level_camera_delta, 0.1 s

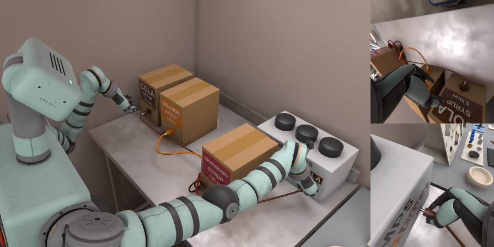R 392 775 691, 13 80 59, 53 45 -72, 4, tips 5 27 103, 13 50 106, 5 38 52. L -210 662 1029, 38 48 79, -56 -57 61, 24, tips 13 -14 105, 13 -65 105, 5 -37 62. Base. Camera 828, 0 60 80, 100 0 0

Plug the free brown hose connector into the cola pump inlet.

R503497502501500500496t512534483i507467481 L501501501500500500499t501499500i501501500m500500500 B500500500
